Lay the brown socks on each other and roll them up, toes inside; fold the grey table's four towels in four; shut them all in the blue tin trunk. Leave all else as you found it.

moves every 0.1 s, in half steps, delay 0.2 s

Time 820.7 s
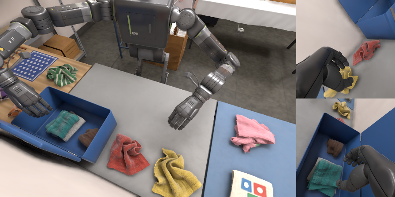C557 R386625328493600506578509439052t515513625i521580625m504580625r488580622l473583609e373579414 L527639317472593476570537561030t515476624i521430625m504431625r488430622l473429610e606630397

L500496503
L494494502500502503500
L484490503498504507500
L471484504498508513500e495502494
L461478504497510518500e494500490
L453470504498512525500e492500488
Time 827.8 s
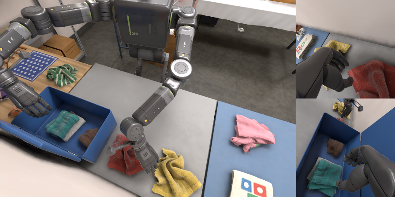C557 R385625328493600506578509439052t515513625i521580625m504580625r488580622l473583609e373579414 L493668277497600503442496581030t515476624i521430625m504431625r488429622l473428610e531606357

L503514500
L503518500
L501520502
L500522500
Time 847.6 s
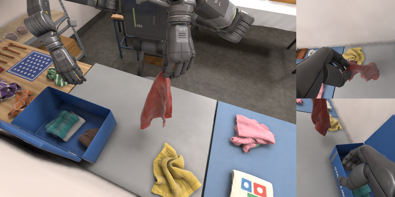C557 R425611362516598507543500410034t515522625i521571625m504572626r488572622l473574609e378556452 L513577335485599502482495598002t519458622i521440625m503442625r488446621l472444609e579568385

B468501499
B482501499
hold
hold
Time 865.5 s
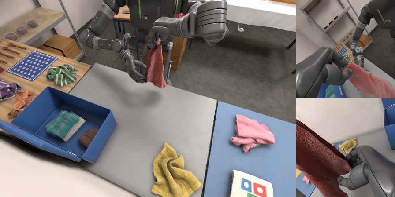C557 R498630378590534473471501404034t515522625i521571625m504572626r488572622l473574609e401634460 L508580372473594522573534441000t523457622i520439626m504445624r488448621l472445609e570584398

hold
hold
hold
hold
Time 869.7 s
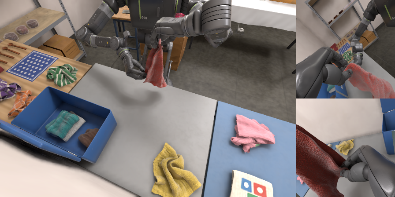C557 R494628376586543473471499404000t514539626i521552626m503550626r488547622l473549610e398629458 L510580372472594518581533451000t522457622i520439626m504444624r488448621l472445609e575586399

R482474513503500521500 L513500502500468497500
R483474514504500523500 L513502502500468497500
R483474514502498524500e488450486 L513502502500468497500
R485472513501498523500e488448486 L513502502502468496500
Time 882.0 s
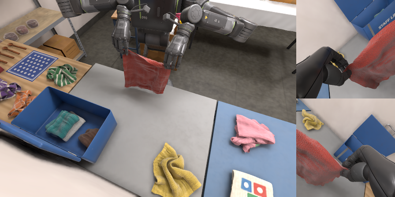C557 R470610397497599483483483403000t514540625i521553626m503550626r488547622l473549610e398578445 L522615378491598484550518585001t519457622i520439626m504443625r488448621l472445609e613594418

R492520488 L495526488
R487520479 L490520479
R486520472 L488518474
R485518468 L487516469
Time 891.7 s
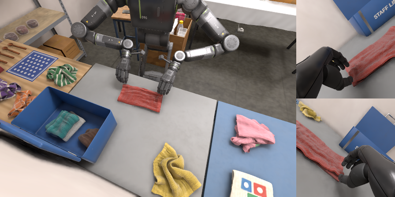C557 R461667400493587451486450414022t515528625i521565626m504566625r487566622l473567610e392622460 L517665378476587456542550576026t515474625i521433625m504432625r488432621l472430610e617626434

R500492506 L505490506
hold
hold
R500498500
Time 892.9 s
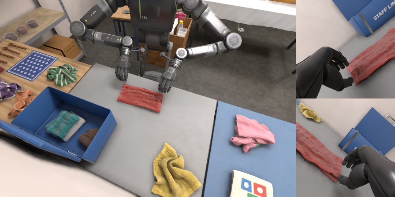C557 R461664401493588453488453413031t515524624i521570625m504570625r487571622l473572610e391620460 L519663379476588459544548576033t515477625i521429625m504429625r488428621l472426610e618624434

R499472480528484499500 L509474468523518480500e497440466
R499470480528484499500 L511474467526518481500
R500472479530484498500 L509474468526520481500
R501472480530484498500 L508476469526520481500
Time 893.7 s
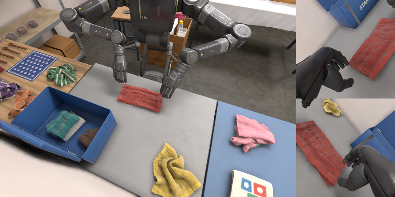C557 R462654393499600491509491401040t515519625i521574625m504574625r487575622l473577610e388599455 L524654366497600494571507570036t515478625i521428625m504427625r488427621l472425610e613604419

R534492478515470503500e529474467 L492492472510530487500
R540496476514468504500 L486498472506532489500
R544498475512468505500 L485500471505534490500
R546500476511466504500 L484500472502534490500
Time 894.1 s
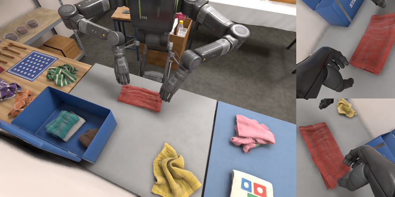C557 R467652389497600504527505404040t515519625i521574625m504574625r487575622l473577610e394593448 L523652360507600503583492555036t515478625i521428625m504427625r488427621l472425610e605602413

R546502476510466505500 L485498473502534490500
R546502476510466505500 L485500473502534490500
R547500478510466505500 L484500472503534492500
R548502480508466503500 L483502475503532495500
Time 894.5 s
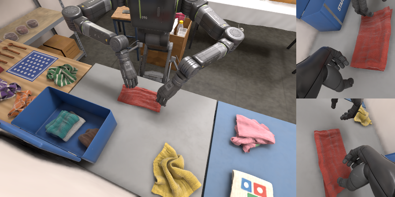C557 R477653384492599511549514414040t515519625i521574625m504574625r487575622l473577610e403593440 L521653354514599504593485534036t515478625i521428625m504427625r488427621l472425610e595602407

R548504482506464500500 L485502479502530496500
R552508487502464499500 L487506485500530500500
R552510490499466496500e543514479 L487508488501528504500
R553512494495466494500 L486512493501526507500
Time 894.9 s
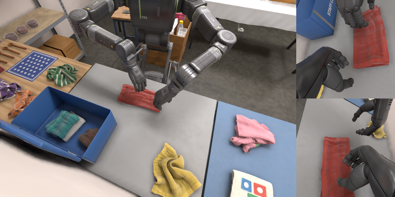C557 R485654380487598515566520427040t515519625i521574625m504574625r487575622l473577610e411594435 L518654349518598503597481514036t515478625i521428625m504427625r488427621l472425610e587602404

R554512496493464492500 L486512493499526508500
R554512496495464494500 L486514493499528508500
R554512496496464493500 L486512493499526508500
R550512497496466493500 L486512493499526508500
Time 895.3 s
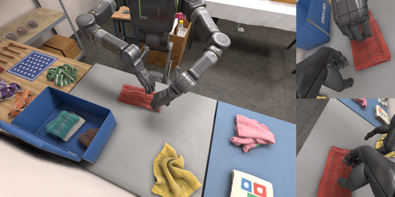C557 R498657377488599509584515448040t515519625i521574625m504574625r487575622l473577610e422599431 L515657346514599500599486493036t515478625i521428625m504427625r488427621l472425610e579605402

R544510496496470493500 L488510495501522507500
R534506497496478495500 L490508498501518504500
R523504499497484497500 L494504500500512503500
R511500501
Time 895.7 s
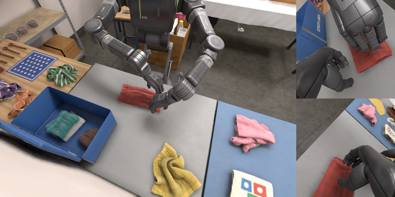C557 R508659376491599504594510468040t515519625i521574625m504574625r487575622l473577610e430604429 L513660345508600498597492476036t515478625i521428625m504427625r488427621l472425610e573607401

R503500503499498498500 L497498503
L498496501500500500500
R497498503
hold
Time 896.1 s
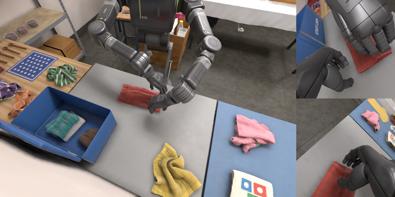C557 R510660376492600503596509473040t515519625i521574625m504574625r487575622l473577610e432605429 L512660344507600498596493472036t515478625i521428625m504427625r488427621l472425610e571607400

L498498504
R500498503t500498500i500502500m500502500r500502500l500501500 Lt500503500i500498500m500498500r500498500l500498500
R503506500i500503500m500503500l500502500 L499506508501500504500i500497500m500497500r500497500l500497500e507504502
R507516499500498500500t500498500r500502500 L499516514502498509500e515512505
R513532497 L497530521503498516500e525528510
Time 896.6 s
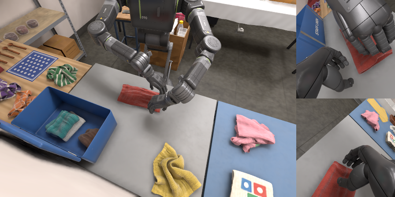C557 R510660376492600503596509472042t515518625i521575625m504575625r487576622l473578610e432605429 L512660344506600498596493472038t515480625i521427625m504426625r487426622l472424610e572607400

R520540496499498498500 L495538525505498522500e526538515
R519544497499498498500 L497544527507498520500
R513536497499498498500e524518500 L495538522504498517500
R507528499e517512501 L496528514
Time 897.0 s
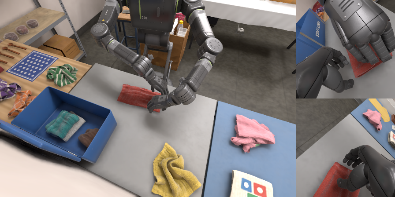C557 R513666375492600503596509473045t515517625i521577625m504577625r487577622l473579610e436608429 L511666348497600501596503473041t515481625i521425625m504425625r487424622l472422610e576612402

R501522502 L498520507501500504500
R500518503 L498518504
R498516501 L498518504
R500512503 L500512503
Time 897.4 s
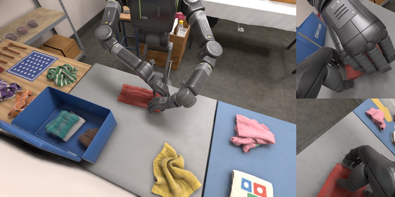C557 R515673374492600503596508474045t515517625i521577625m504577625r487577622l473579610e439611429 L511673350488599503596512474041t515481625i521425625m504425625r487424622l472422610e578617404

R500508503 L498506501
hold
L500502503t500501500
hold
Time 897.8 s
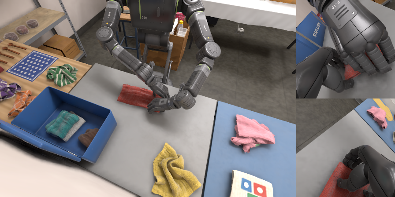C557 R515676374492600502596508474045t514517625i521577625m504577625r487577622l473579610e440613429 L511676351488599503596512474041t515481625i521425625m504425625r487424622l472422610e577618405

Rt501500500
hold
R497500503t501503500i500499500r500495500l500497500 Lt500498500m500501500r500504500l500504500
R495500504t501508499i500497500m500499500l500495500 L497502503t501493499i500503500m500502500r500506500l500505500
R494500502t501514498i500493499m500497500r500496500 L495502504t501485497i500507499m500504499
R493500504501500502500t502522495i500489498m500494499r500498500l500497500 L493502504t502478494i500512498m500506498l500503500
Rt502524493i499488497m500492498r500497500l500497500 Lt502479494i500512497m500507498r500502500l500503500
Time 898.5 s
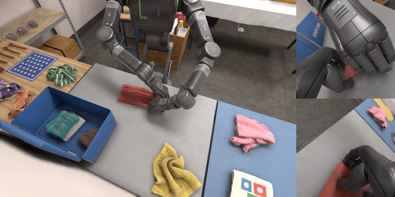C557 R515676374492600502596508474043t515519624i521576625m504577625r487573622l472576610e440613429 L511676351488599503596512474039t515479624i521425625m504425625r487428622l472426610e577619405

R495498504500500503500t502517495i499491498m500493498r500496500l500496500 L497498503t501488496i500509498m500506499r500504500l500504500
R495498504t501508498i500494499m500494499r500495500l500495500 L495498504t500494499i499506499m500505500r500505500l500504500
R495498504t500501500i500496500m500497500r500495500l500496500 Lt500498501i499505500r500504500l500504500
R494498502501500502500t500503500i500495500m500497501r500496500l500496500 L493500504m500503500r500503500l500504500
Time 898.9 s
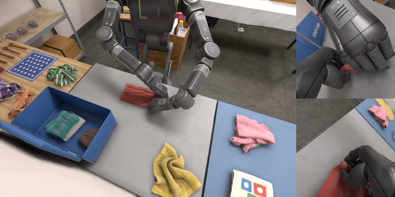C557 R514676374491600503596509474011t516541619i520565623m504569623r487570622l472572610e439613429 L510676351488599503596512474009t517458619i521435623m504433623r487432621l472430610e576619405

R493498504t500501500r500497500 Lt500499500r500503500l500504500
R494498502500500503500t501506499i500494499m500496500r500497500l500497500 L493500504i500504499m500503500r500503500
R493500504500500503500t501505499m500496499r500497500l500497500 Lt500500501m500502500r500503500l500502500
Rt501509498i500492498m500495499r500497500 L494500502t500494499i500506499m500503500
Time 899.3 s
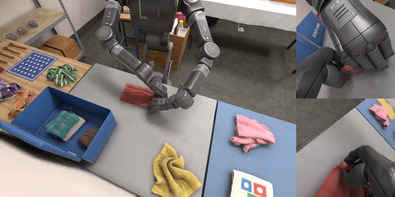C557 R513676374490599503596511474010t516540621i521563624m504566625r487565622l472566610e439612429 L509676351488599503596512474009t516460621i521437624m504436624r488437622l472436610e576619405

R494500505l500498500 L494500502t501492498i500506499
R493500504t501513495i500490497m500494498r500497500 L493500504t501487495i500509498m500505499r500502500l500502500
R493502504t501513495i500489497m500493498l500498500
R493502504t501514494i499488496 L495502504t501485494i499510497m500505499r500502500l501502500
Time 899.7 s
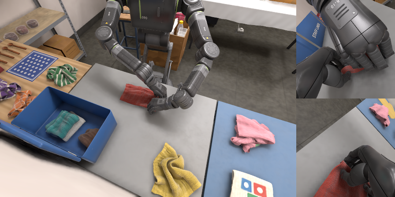C557 R512676375489599503596512474008t516541621i521563625m504565625r487562622l472563610e438612429 L508676351488599503596512474007t516460622i521439624m504438624r488440622l472437610e575619404

R494502505t501514494m501494498r501498499 L494502502t502484494i499511497l501502500
R493502504501500502500t501515494i499488496r501497499l500499500 L493502504t502483493m501505498r500502500
R493502504 Li499512496m501506498l500502500
Ri500487496l500499500 L495502504t502483493r500502500
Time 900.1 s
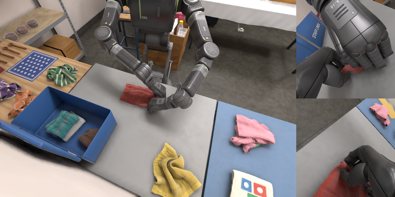C557 R512676375489599503596512474006t516541621i520562625m504563624r487561622l472562610e437612429 L507676352488599503596512474005t516460622i521439624m504439624r488442622l473440610e575619405

R495502504m500494498r500498500
Rl500499500 Lt502482492i500512496
Rt501515493 L498502501m500506498l500501500
hold
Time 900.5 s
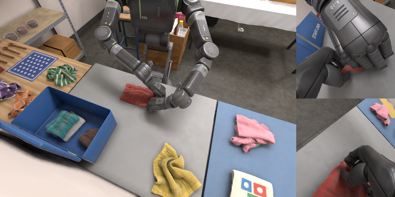C557 R511676375488599503596512474006t516542621i521562625m504562624r488559622l472560610e437612429 L507676352488599503596512474005t516459622i520440625m504440625r488444622l473441610e575619404

Rm501494498
hold
Li499513496
hold
Lm500506498r500501500
R495500504499500498500 L500500503499500498500t502481492l500501500
R495498504499500496500 L497498503499500496500
R494492505499500493500t501516494 L495492504498500491500m500507497
R494486505498500491500 L495486504497500490500
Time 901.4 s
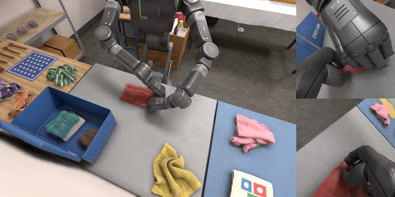C557 R511676375489599503596512474006t516542621i521562625m504562624r488559622l472560610e437612429 L506676352488599503596512474004t516460622i521440625m504441625r488445622l473443610e575619404

R494482505497500490500 L495482504497500490500i499514495r500501500
R494480505497500490500i499486495m500494498r500498499l500499500 L494478505497500490500
R492478507498500489500t501516493m500493498 L490476506495500488500t502480492
R488476508498502489500 L487474506497500490500
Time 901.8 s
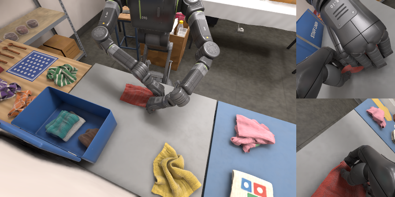C557 R510673375495600501596505474005t516542622i521563625m504562625r488558622l472560610e432613431 L506674352495600501596505474004t516460622i521440625m504441625r488445622l473443610e575616403

R484474509498502491500t502516493e470492508 L482474510498500491500l500501500
R482472510498500494500i500485495l501499500 L478472511499502493500t502480491
R479472510498500494500 L476472512498502494500
R478474511499500493500r500499500 L476474512498500494500m501507498
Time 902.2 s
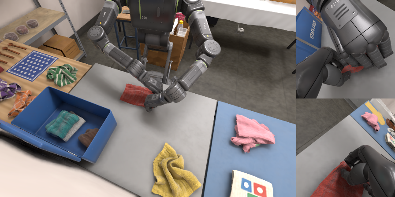C557 R508669376502600500596498473005t516543622i520563625m504562625r488557621l472559610e425612432 L503669353502600499596498474004t516459623i521440625m503441625r488446621l473444610e574613402

R474474512499502493500 L474474512498500494500
R473478515499502493500r500499500 L469478513499502493500r500501500
R471484515498502491500 L465482517498502491500t502479491i499514495e474482491
R469488516498502491500 L463488519496500493500m500507497e478482493
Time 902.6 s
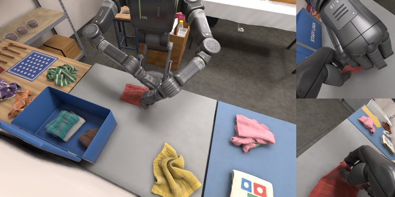C557 R504664378505600499596494473005t516543622i520563625m504562625r488557622l473558610e420611434 L499665355505600498596494473004t516460623i521440625m504442625r488446621l473444610e572611401

R467490517498500491500 L463490519496502493500l500501500
R466490519498500491500 L462488517496502493500i499515495
R465492517499502493500 L462490517498502491500
R466490516498502494500 L462492517498500491500
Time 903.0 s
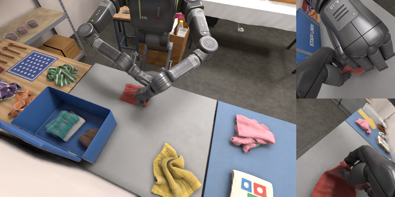C557 R497662381512599497595488472005t516543622i520563625m504562625r488557622l473558610e410613440 L492662358511599496595488472004t516460623i521440625m504442625r488447621l472445610e566607400

R467496517496502493500r500499500e466504524 L465496517498500491500t502478490m501507497r500501500
R467502517498502491500 L465500517496502493500
R467506517498502491500 L465504517498502494500
R469508516498500491500 L465508517498502494500
